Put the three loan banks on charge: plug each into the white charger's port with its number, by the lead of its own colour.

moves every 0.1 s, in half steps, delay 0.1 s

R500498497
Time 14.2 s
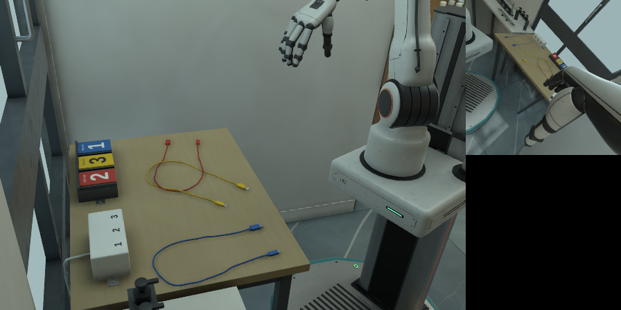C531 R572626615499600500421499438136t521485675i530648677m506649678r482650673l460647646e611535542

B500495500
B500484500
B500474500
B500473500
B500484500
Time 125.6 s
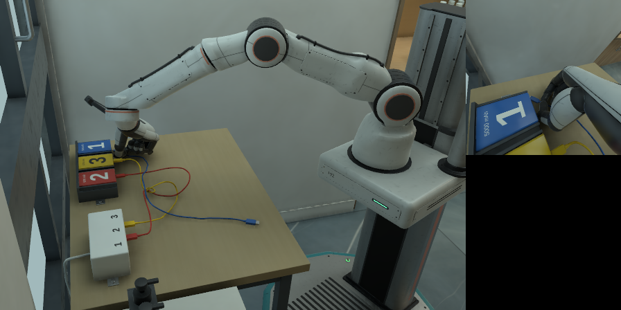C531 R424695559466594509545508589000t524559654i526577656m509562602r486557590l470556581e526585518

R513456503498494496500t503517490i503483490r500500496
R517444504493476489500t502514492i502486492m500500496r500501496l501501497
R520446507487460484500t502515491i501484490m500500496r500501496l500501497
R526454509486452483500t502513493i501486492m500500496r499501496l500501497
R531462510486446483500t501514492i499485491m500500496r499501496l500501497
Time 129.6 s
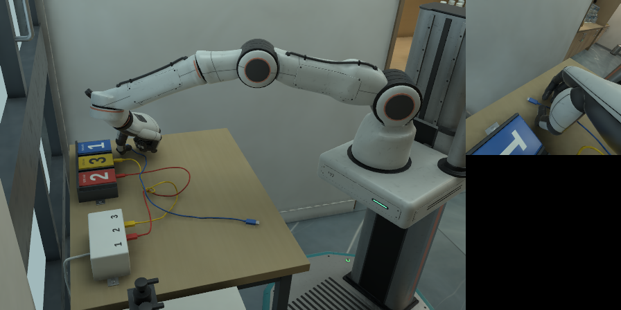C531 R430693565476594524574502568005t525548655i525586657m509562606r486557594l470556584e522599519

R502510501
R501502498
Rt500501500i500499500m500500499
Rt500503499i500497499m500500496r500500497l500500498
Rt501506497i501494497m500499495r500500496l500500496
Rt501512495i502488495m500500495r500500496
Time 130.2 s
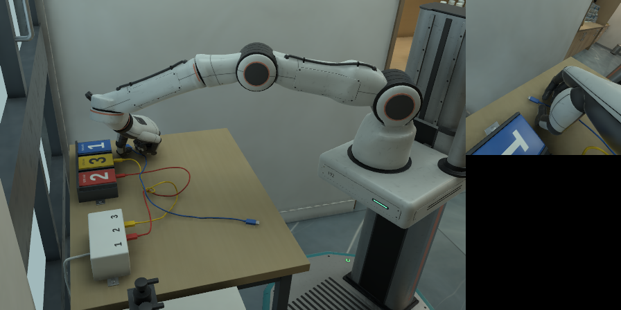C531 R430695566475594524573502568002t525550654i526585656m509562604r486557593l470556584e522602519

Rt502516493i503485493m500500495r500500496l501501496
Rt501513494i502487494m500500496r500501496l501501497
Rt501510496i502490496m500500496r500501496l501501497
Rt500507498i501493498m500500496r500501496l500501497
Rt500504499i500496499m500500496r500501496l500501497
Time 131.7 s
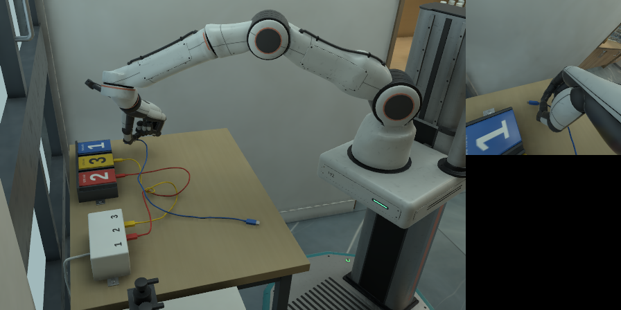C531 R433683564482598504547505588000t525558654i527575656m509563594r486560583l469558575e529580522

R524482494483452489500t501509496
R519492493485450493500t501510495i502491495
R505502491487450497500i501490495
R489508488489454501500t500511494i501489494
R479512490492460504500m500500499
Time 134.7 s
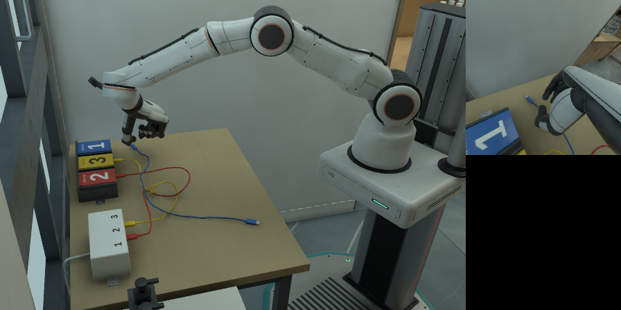C531 R435683562477597513561504579006t524547655i525587657m509561605r486557593l470556585e528580519

R507516501510526506500
R507514501506518505500
R506508500503508503500
hold
R503498500
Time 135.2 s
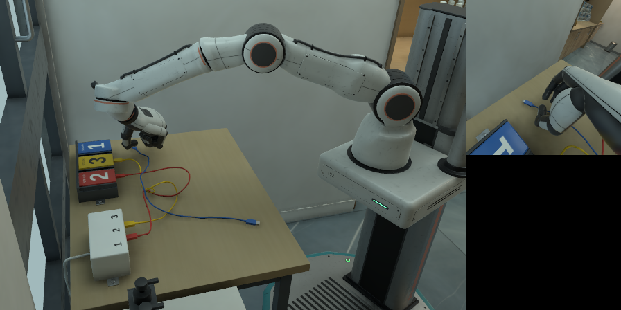C531 R436686562476594526577502564005t524548655i525587657m509561605r486557593l470556585e525589518

hold
R500502503
R492514509500504500500
R487526515500506500500t500501500
R488528514500506500500
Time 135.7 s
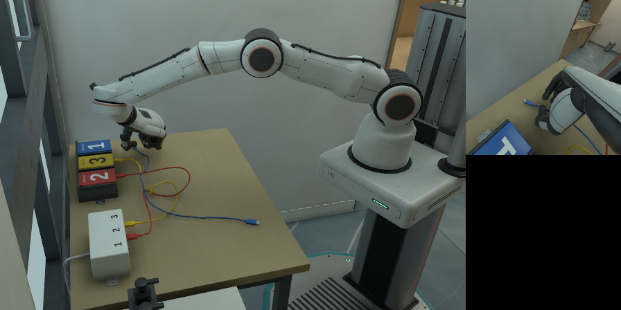C531 R435689564477594526578502562005t524548655i525587657m509561605r486557593l470556585e524592518

R495524509
R499520504
R500516503
hold
R501500498t500499500i500501500
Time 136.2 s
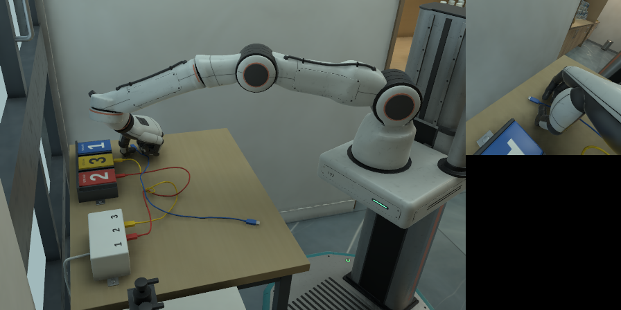C531 R433695566478594527579502561004t524549655i525587657m509561605r486557593l470556585e522602520

Rt500501499i500499499l500500499
Rt500503498i500496498m500500496r500500496l500500497
Rt501507497i501492497l501500496
Rt501512495i502488495m500500495r500500496l501501496
Rt502516493i503485493m500500495r500500496l501501496
Rt499494503i499504503m500500499r500500499l500500499
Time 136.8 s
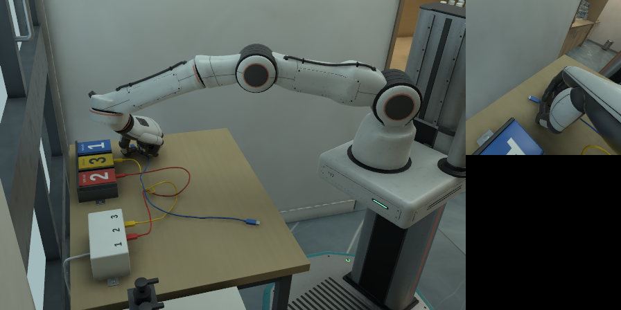C531 R433695565478594526579502561000t525556651i527579653m509561600r486557589l470556581e522602519

Rt499497504i499501504m500500507r500500506l500499505
Rt499498504i499500504l500499506
Rt500503502m500501505
Rt500493501i499506500
Rt500490501i499509500
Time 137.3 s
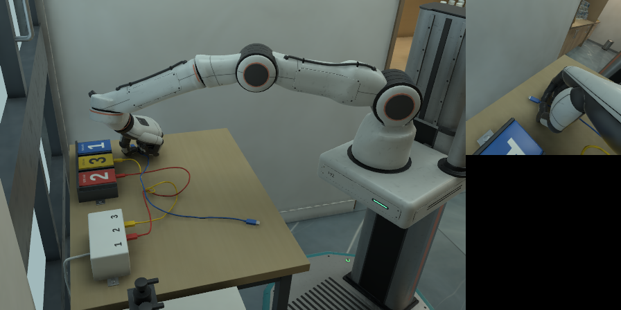C531 R433695565477594527579502561000t525556654i526578657m509561605r486557594l470555584e522602519

Rt500489501i499509500
Ri499505500
Rt499495500
Rt499498500i499503500
Rt499504500i500499500m500500499r500500499l500500499
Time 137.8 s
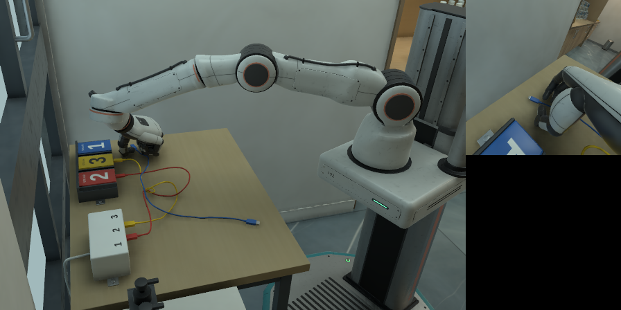C531 R433695565477594526579502561007t525546654i525587656m509562605r486557594l470555585e522602519

Rt500509499i501495499m500500496r500500496l500501497
Rt501513496i502490496m500499495l501500496
Rt502512495i502489495m500500495r500500496l501501496
R504498498t499494502i499502502m500500499r500500499l501500500
R505498497t499490504m500500503r500500503l500500503
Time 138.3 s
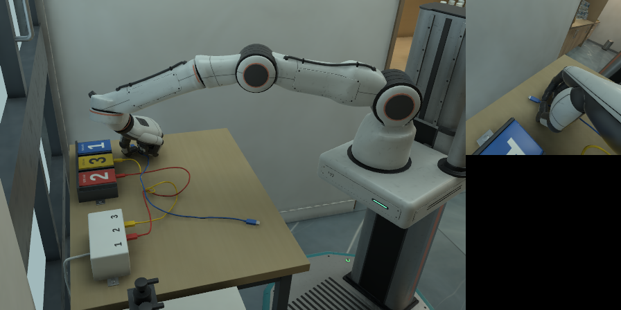C531 R433695565478594526579502561000t526558651i527579652m509561600r486557590l470556581e522602519

Rm500500503r500500503l500499504
Rm500500503r500500503
Rt499497501m500500503
R503498500i499502501
hold
R503498500t500498501i500502501
Rt500499501
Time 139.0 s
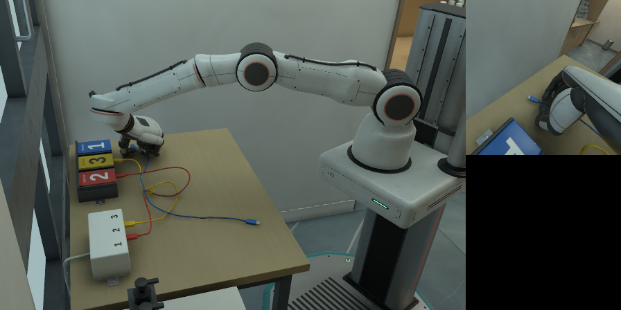C531 R434695565477594526579502561004t525548654i526585656m509561605r486557593l470555584e522601519

Ri500501501
Rt500503501i500497501
Rt500505500i500495500
Ri500495500
Rt500504500i501495500
Ri501495500
Rt500503500i501495500
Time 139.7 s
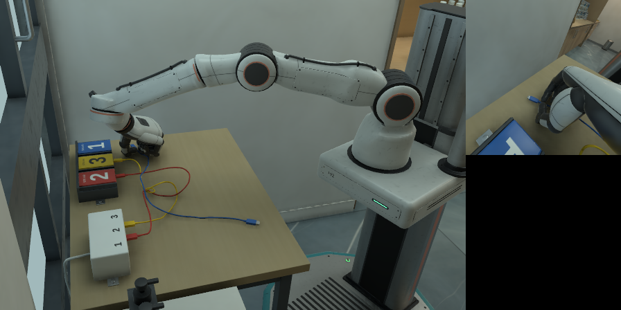C531 R434695565477594526579502561000t525554655i526579657m509561605r486557593l470555584e522601519

Rt499503500i500496500
Rt499503500i500495499
Rt499504500i500495499
hold
Rt500499500i500499500
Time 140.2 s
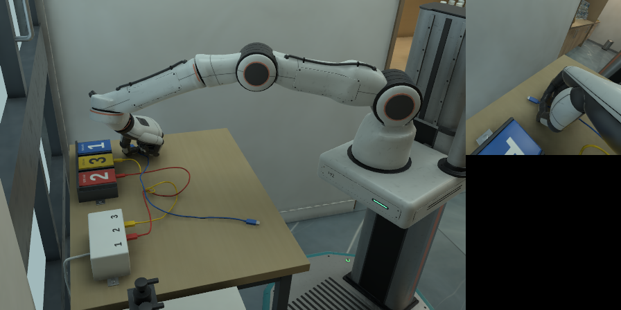C531 R433695565477594526579502561000t525557655i526574657m509561605r486557593l470555584e522601519

Rt501507496i502492495m500501498r500500498l500500498
Rt502514492i503485491m500500496r500500496l501500496
Rt503519489i504481487m500500495r500500496l501501496
Rm500500495r500500496l501501496
Rm500500495r500500496l501501496
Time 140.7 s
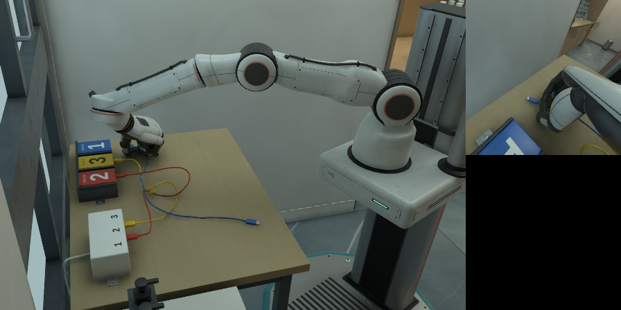C531 R434695565477594527579502561000t525557654i527574657m509562600r486557589l470556580e522601519

Ri504482488m500500496r499501496
Rm500500496r499501496l500501497
Rm500500496r500501496l500501497
Rm500500496r500501496l500501497
R503494500m500501496l500501497
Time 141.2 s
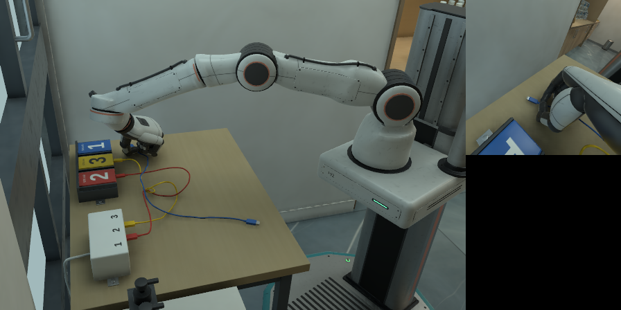C531 R434695565477594527579502561000t525557654i527573657m510562593r486558583l470558575e522601519

R503484500r499502498
R503476500t502517491i503483489m500502498l500501499
R503472500t502513493i503487492m500502498r499502498l500501499
R503474500t501509496i502491495m500501498r500502498l500501499
R502474501
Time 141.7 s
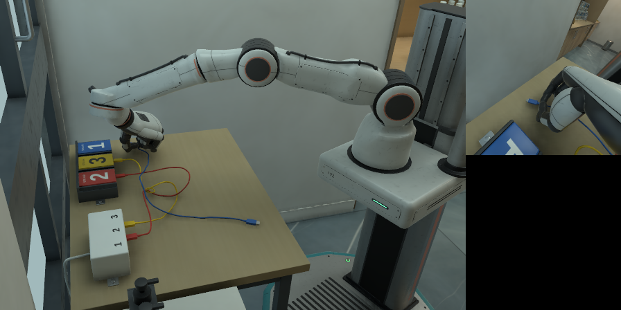C531 R434691565477594526579502561000t525557655i527573657m510564589r485560579l469559572e523599519

R503480500
R503490500m500500501
Rr499500500
hold
Rl501500501
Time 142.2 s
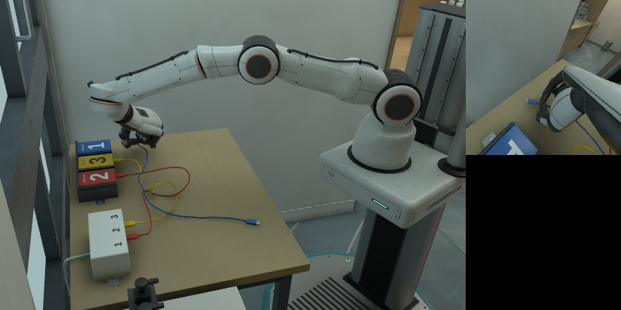C531 R434688565477594526579502561000t526557655i528574657m510564589r485561579l469560571e523597519

R503496500500498500500
R503496500499494502500
R504496498499488502500
R504494498496482502500t500510495i501490494
R504494495494478500500t500512493i501488492
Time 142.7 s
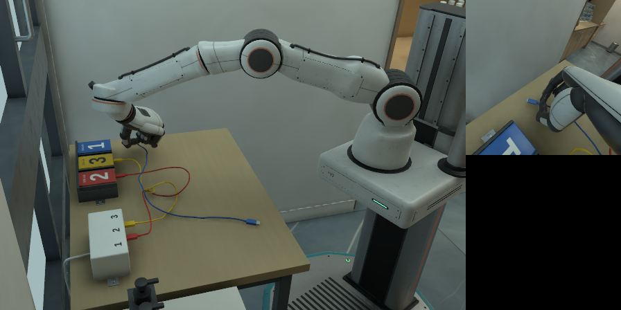C531 R434688565475594524575503566000t526557655i528574657m510564589r485561579l469560572e524593519

R505492497496476502500t501514493i502486491
R507494495496476502500t501515492i502484490
R505492497494476500500i503485491r500500501
R504494498494476500500i503485490m500499501l501499501
R504494498494476500500t502516491i503484489m500499502r500500501
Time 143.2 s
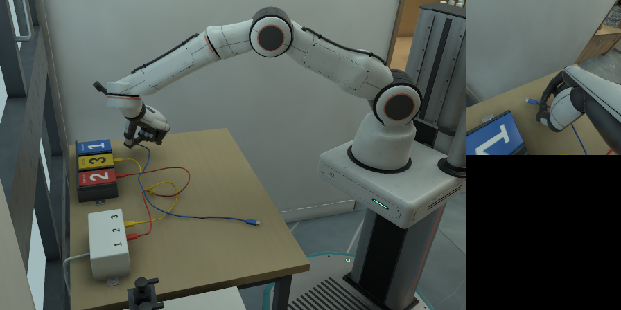C531 R434687563470595513558507581000t525557655i528573658m510564589r485561580l469560572e529579520

R505492497494476500500
R505492497494476500500t502517491i503483489
R505492497496474499500t502518490i504482488
R504494498496476499500
R504494498494476500500t502519489i504481487m500500499
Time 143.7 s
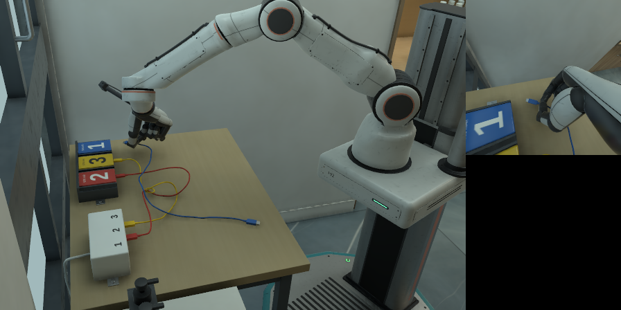C531 R434686562469595502537511592000t525557655i527573657m510563591r485561581l469559573e534570521

R504494498493476499500r500501499
R504492498494476498500
R504492498496476499500t503520489m500501499l500500499
R504494498496474499500t502518490i503482488
R505494497496474499500t502519489i504481487r500500499
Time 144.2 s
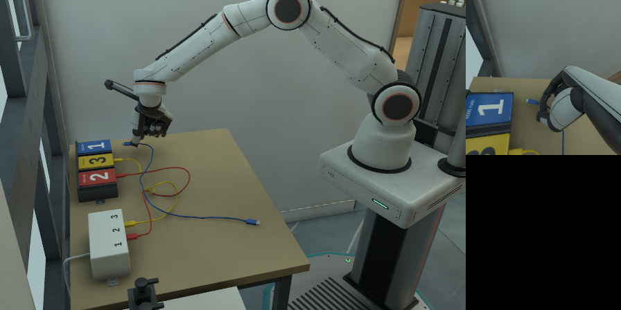C531 R435685561471595490515515598000t525558655i527573658m510564589r486561580l469559572e538564524

R504492498496476499500t502516491i503483489l501500500
R504492498494476498500t501513493i502486491m500499501r500499501l501500501
R501494498494476498500t501510494i502489493m499499503r500499502l501500502
R497496497496476499500t500507496i501492495m499499503r500499503l501499503
R491498495497478497500t499506497i500494496m500499504r500499503l501499503
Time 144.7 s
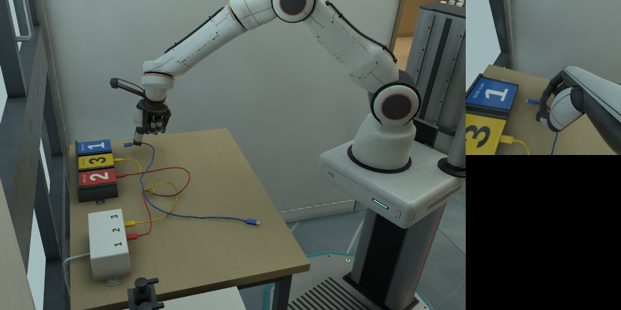C531 R435684560477595479492519598000t525557655i526573658m509563591r486560581l469559574e542560526

R485498496498478499500t500505497
R481500494498482499500t500506497i501493496
R480500496499488502500
R484498497499492502500t501507496i502492495
R494498498t501508496m500501499r500500499l501500499
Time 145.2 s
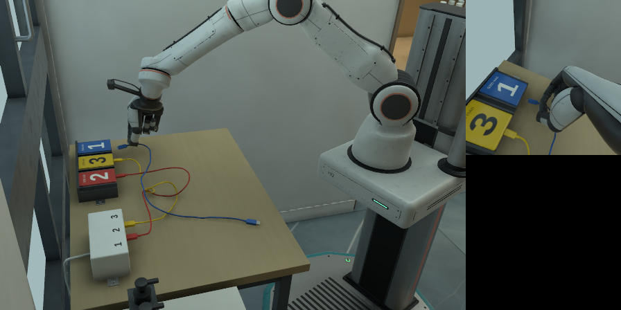C531 R430685559482595475477521595000t525557655i526574657m509562594r486559584l469558576e540562528

Ri502491495m500501498r500501498
Rt500509495i501490494l500501498
Rt500510495m500500498r499501498
R503498500497502503500i502490494m500501498r499501498l500501498
R502498501493508505500t500506497i501493496m500500499l501500499
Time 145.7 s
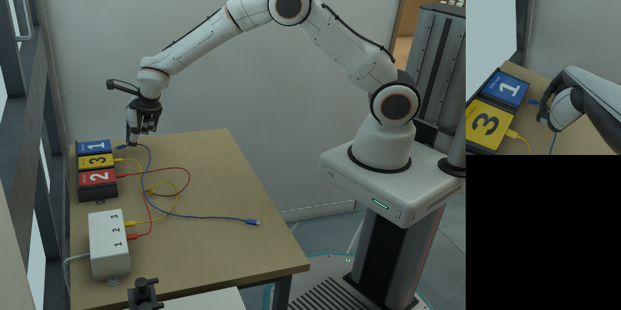C531 R430685558482595474476521595000t525557655i526573657m510563591r486560581l469559574e540563528

R503498503489514507500t500505498i501495497m500500502r500499501l501499501
R503498503486516507500m500499504r500498503l501499503
R502498501488514505500m499499505r500498504l501499504
R499498502493510505500r500499504
R497498500497504503500m500500503l501499502
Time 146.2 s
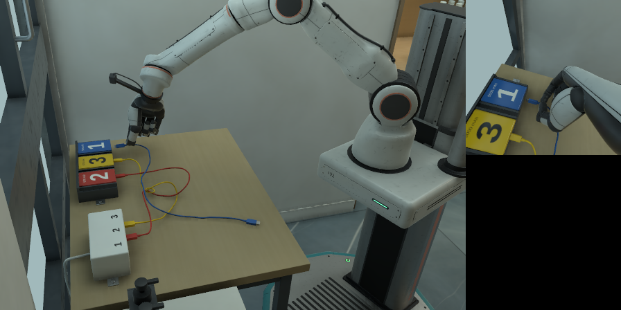C531 R429685558474591468486530594000t525557655i526574658m509562595r486559584l469557577e541562530

hold
hold
hold
R504496498504500501500
R504496498509500502500
R505496497515498504500
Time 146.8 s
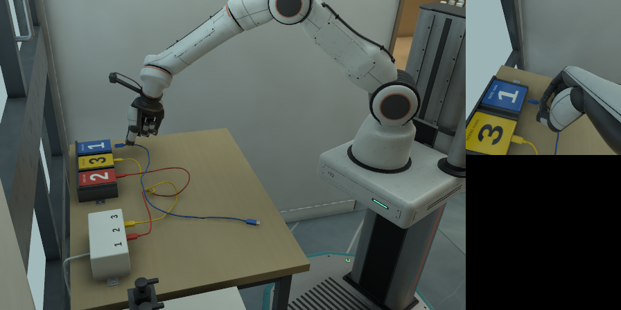C531 R428685559472591468487529595000t525557655i526574658m509562597r486558586l470557578e541562530

R507498498519498503500
R505496497520498504500
R505496497522498505500r500500501l500500501
R505496497520500507500m500500501
R505498497519500506500m500500502r500500501
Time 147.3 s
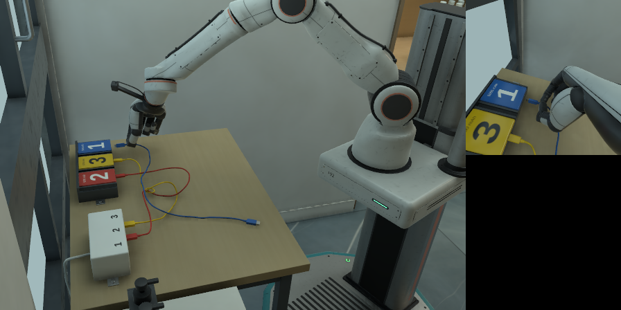C531 R429684559470594483484513598000t525557655i526574658m509562597r486558586l470557578e541561526

R505498497515500504500r500500501l501500501
R504498498510500503500m499500502
Rr500500501l501500501
hold
Rm500500499
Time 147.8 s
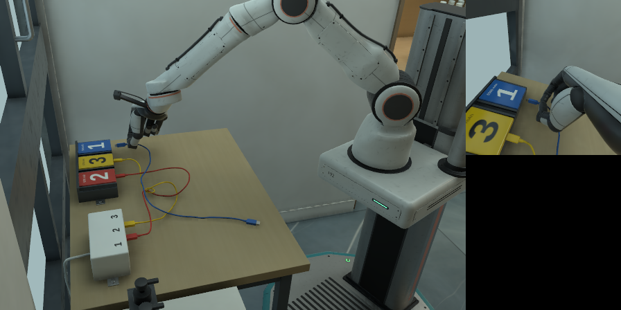C531 R430684559466594494483501599000t525557655i526574658m509562599r486558588l470556580e541560523

Rr500500499l500500499
hold
R504498498
R506502500494500498500r500500499
R510506501488498495500
R512510505484498494500
R515510504481498494500
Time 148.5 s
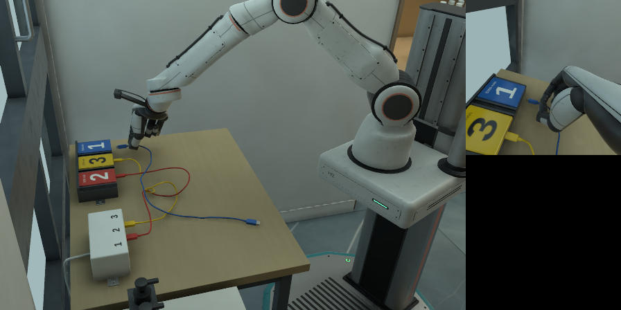C531 R431686559469594488483507598000t525557655i526574658m509562598r486558587l469556579e541560524

R515512504478496495500
R516510503478496495500r500500501
R515510504478498495500m500500501l501500501
R513512503481498494500
R510514503485498496500r500500501
